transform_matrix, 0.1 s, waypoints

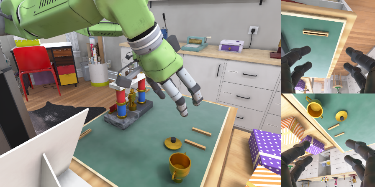R 710 -392 242, 47 23 -85, -42 91 1, 69, tips 18 -43 147, 18 42 146, -18 42 147, -18 -42 147. L 669 150 113, 38 -20 -90, 48 88 0, 68, tips 18 42 146, 18 -42 146, -18 -42 147, -18 42 146. Base. Camera 621 -734 424, 1 90 -45, 100 -2 -1
right matrix: -0.779 -0.417 0.468 0.710 -0.350 0.909 0.228 -0.392 -0.521 0.014 -0.854 0.242; gripper: 0.069; thumb: 0.018 -0.043 0.147; index: 0.018 0.042 0.146; middle: -0.018 0.042 0.147; ring: -0.018 -0.042 0.147
left matrix: -0.791 0.477 0.382 0.669 0.431 0.879 -0.204 0.150 -0.433 0.004 -0.901 0.113; gripper: 0.068; thumb: 0.018 0.042 0.146; index: 0.018 -0.042 0.146; middle: -0.018 -0.042 0.147; ring: -0.018 0.042 0.146
base: 0.000 0.000 0.000

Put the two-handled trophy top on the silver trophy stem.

right matrix: -0.833 -0.211 0.512 0.732 -0.182 0.977 0.107 -0.425 -0.523 -0.004 -0.853 0.205; index: 0.018 0.043 0.147
left matrix: -0.792 0.477 0.382 0.670 0.431 0.879 -0.204 0.150 -0.433 0.003 -0.901 0.113; ring: -0.018 0.042 0.147
